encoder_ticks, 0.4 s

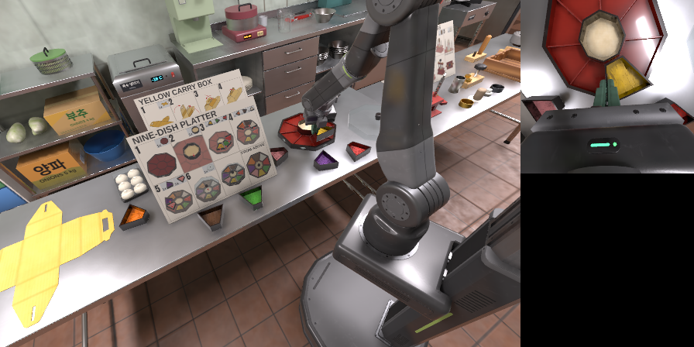R joints 20 31 108 -14 27 35, 454 -239 71, 21 -20 -96, -69 -73 0, 2. Torso joints 421. Base. Camera 95 496 670, 47 -51 -72, -78 -63 -7
2277,2397,3271,1885,2353,2449,2,421,0,0,2048

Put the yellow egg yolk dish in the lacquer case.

2277,2411,3277,1874,2334,2462,0,421,0,0,2048
